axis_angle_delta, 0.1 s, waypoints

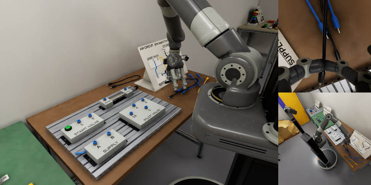R 348 -392 82, -2 6 -100, -69 72 5, 0, tips 0 -13 158, 30 94 176, 0 6 159, -30 94 176. Base. Camera 137 617 590, 34 -80 -50, -92 -39 -1

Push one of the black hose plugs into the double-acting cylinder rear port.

position: 0.4 0.7 1.8; rotation: -0.37 0.50 -0.78 2.0; gripper: 0.1; thumb: 0.0 1.4 -0.9; index: 0.0 0.0 0.0; middle: 0.0 -2.2 -1.5; ring: 0.0 0.1 0.0
base: 0.0 0.0 0.0
